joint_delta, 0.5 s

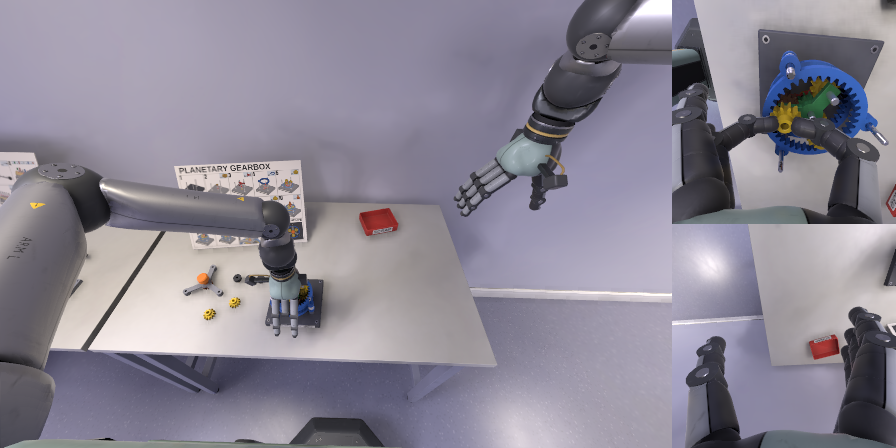R joints 142 41 -137 100 -76 34 47, 528 -326 396, 0 0 -100, 0 100 0, 126, tips 0 -75 145, 23 74 147, 0 74 147, -23 74 147. L joints 89 29 -114 107 -67 -7 -15, 452 134 85, -3 0 -100, 100 -1 -3, 11, tips 0 16 128, 23 -83 143, 0 -12 130, -23 -85 142. Torso joints 867. Base. Camera 136 1 743, 68 2 -73, 2 -100 0

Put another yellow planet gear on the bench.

R500499500500500500500500i500500500m500500500 L552561522544459540484489t500495497i500504501m500508495r500508504 B500500500
